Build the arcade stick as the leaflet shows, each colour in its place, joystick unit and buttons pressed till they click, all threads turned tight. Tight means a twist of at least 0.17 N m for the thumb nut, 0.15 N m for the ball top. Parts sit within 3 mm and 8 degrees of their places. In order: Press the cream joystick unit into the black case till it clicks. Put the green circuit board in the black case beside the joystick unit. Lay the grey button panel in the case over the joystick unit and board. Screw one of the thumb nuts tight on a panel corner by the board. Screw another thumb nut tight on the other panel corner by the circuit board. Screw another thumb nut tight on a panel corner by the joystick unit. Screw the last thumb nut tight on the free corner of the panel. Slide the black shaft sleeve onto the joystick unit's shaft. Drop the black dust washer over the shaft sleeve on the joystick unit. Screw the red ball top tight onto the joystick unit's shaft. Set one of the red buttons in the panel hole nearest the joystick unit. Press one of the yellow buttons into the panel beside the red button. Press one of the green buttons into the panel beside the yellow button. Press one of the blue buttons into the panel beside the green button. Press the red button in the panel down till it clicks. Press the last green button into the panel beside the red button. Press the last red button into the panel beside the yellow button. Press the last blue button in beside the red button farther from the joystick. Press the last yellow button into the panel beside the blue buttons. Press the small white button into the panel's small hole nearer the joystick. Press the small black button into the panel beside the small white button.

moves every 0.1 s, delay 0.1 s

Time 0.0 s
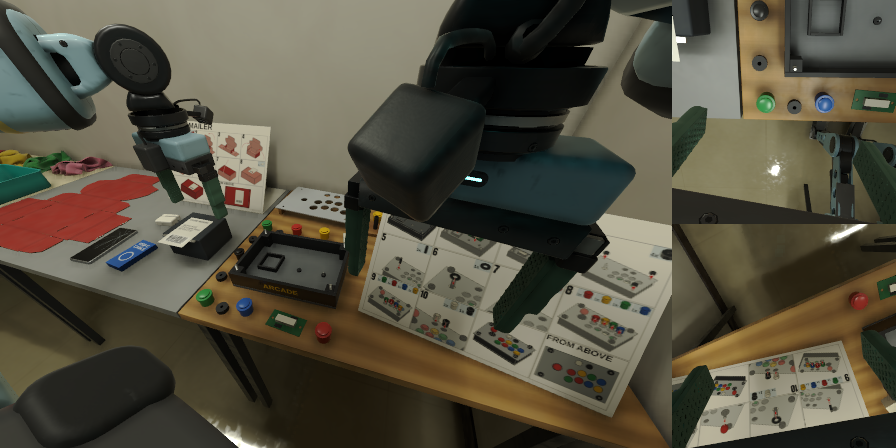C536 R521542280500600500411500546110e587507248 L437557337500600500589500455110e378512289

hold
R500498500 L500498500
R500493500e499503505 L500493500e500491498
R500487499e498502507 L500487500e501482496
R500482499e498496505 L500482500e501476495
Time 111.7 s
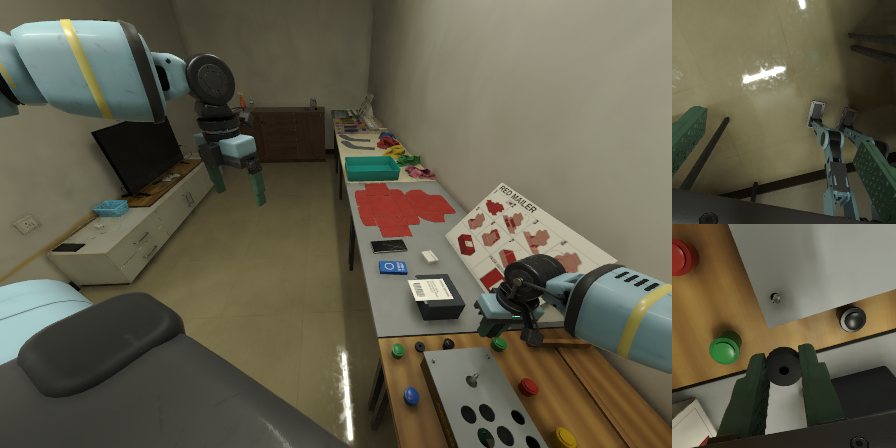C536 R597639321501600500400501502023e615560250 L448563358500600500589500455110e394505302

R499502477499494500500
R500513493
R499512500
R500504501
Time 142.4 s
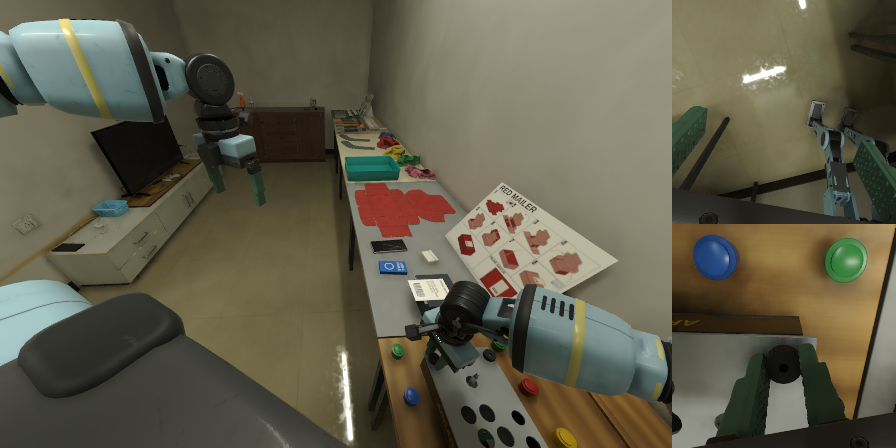C536 R561647309501600500468500595023e608565255 L448563358500600500589500455110e394505302

R500504500500548500500
R500503500500556500500
R500501500500557500500
R500501501500557500500
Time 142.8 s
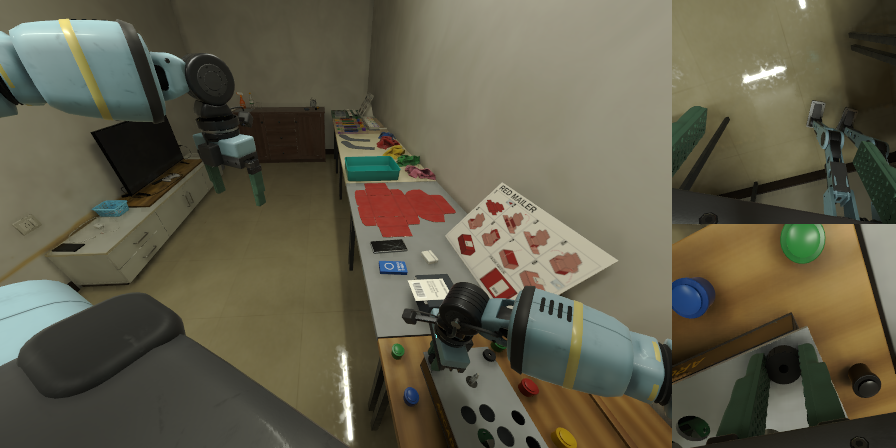C536 R561648309501600500524500597023e608566255 L448563358500600500589500455110e394505302

R500501501500557500500
R500501501500557500500e501504498
R500501501500557500500
R500501501500557500500
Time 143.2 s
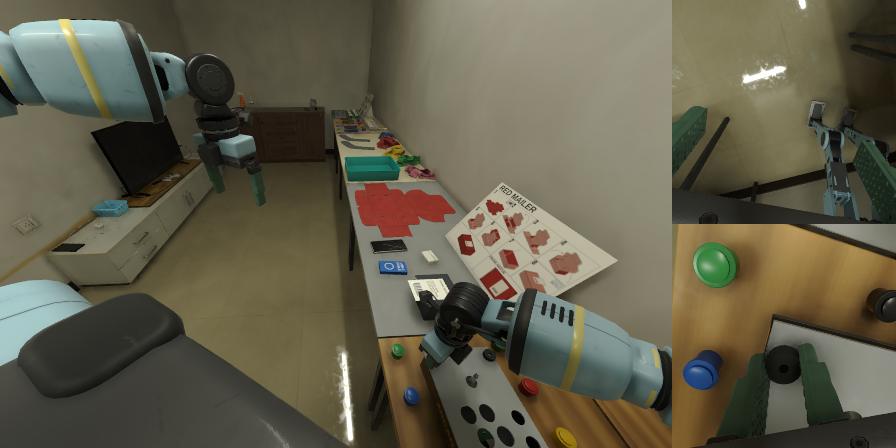C536 R561648309501600500584500554023e608569254 L448563358500600500589500455110e394505302

R501501501500556500500
R501501501500557500500
R501501501500557500500
R501501501500557500500e500505498
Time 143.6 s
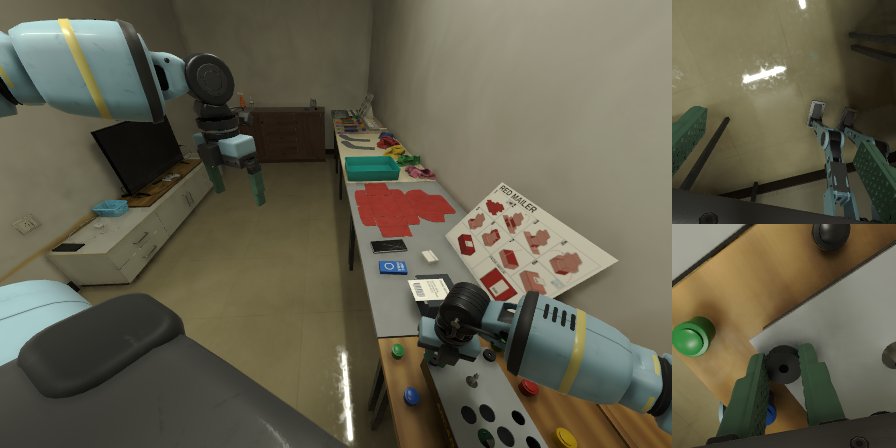C536 R561648309500600499592499460023e609572253 L448563358500600500589500455110e394505302

R501501501500557500500
R501501501500557500500
R501501501500557500500
R501501501500557500500
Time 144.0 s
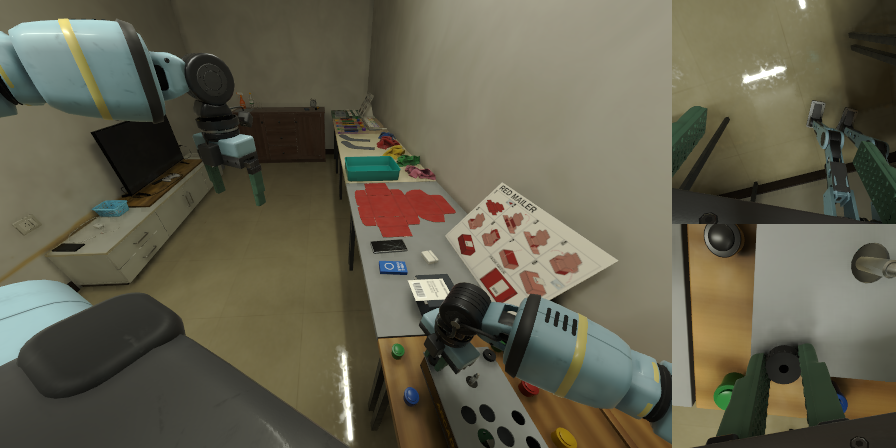C536 R561648309500600500539500408023e609575252 L448563358500600500589500455110e394505302

R501501501499553500500
R501501500499533500500
R501501500500512500500
hold
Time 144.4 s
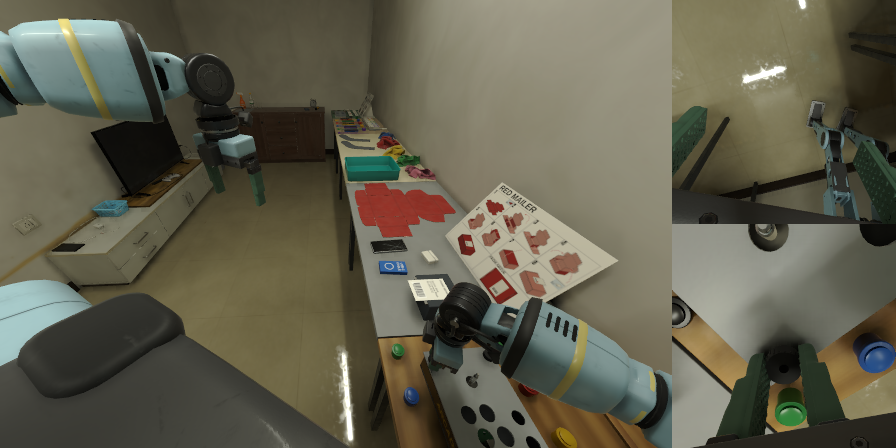C536 R561648309500600500462500408023e608579251 L448563358500600500589500455110e394505302

hold
R501500500500476500510e500492503
R501500501500451500500
R500499501500443500500
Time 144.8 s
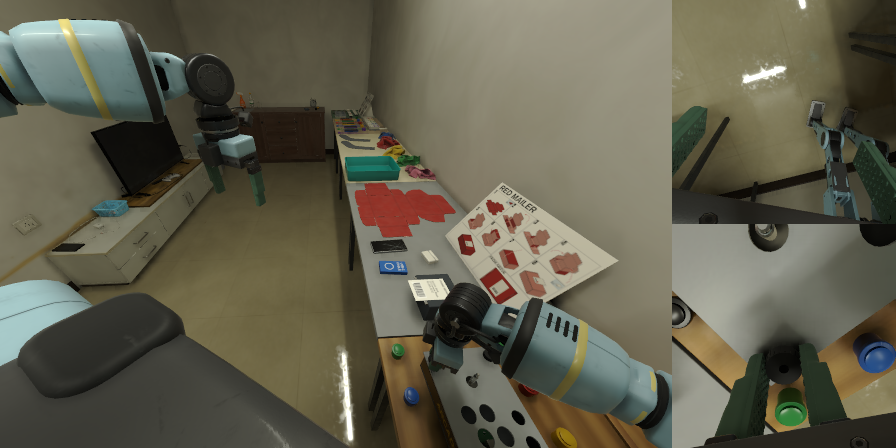C536 R561648309500600500462500408024e608578251 L448563358500600500589500455110e394505302

R499500499500443500500
R500499500501443500500
R500500500501443500500
R500500500500443500500
